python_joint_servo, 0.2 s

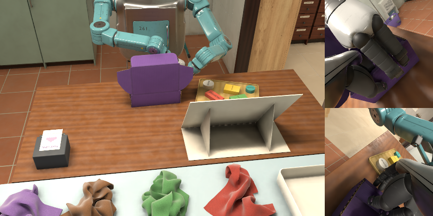R joints 95 6 -90 76 102 -55 -29, 483 114 910, 0 0 -100, -7 100 0, 25, tips 15 27 125, 21 67 126, 4 67 125. L joints 62 26 -39 81 81 -87 -52, 542 119 880, 0 -4 -100, -1 100 -4, 3, tips 16 -40 123, 21 -59 125, 5 -58 124. Torso joints 247. Base. Camera 1879 -30 1866, -77 4 -63, 5 100 0
right.servo_j([1.654, 0.102, -1.569, 1.332, 1.777, -0.953, -0.506])
right.gripper.move(0.025)
right.move_thumb(0.015, 0.027, 0.125)
right.move_index(0.021, 0.067, 0.126)
right.move_middle(0.004, 0.067, 0.125)
left.servo_j([1.089, 0.448, -0.686, 1.418, 1.418, -1.523, -0.912])
left.gripper.move(0.003)
left.move_thumb(0.016, -0.040, 0.123)
left.move_index(0.021, -0.059, 0.125)
left.move_middle(0.005, -0.058, 0.124)
torso.move(0.247)
base.move(0.000, 0.000, 0.000)

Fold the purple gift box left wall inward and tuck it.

right.servo_j([1.699, 0.130, -1.537, 1.375, 1.790, -0.992, -0.466])
right.gripper.move(0.029)
right.move_thumb(0.015, 0.025, 0.125)
right.move_index(0.021, 0.069, 0.126)
right.move_middle(0.004, 0.069, 0.125)
left.servo_j([1.089, 0.448, -0.687, 1.418, 1.417, -1.522, -0.911])
left.gripper.move(0.000)
left.move_thumb(0.018, -0.067, 0.109)
left.move_index(0.020, -0.043, 0.119)
left.move_middle(0.005, -0.044, 0.117)
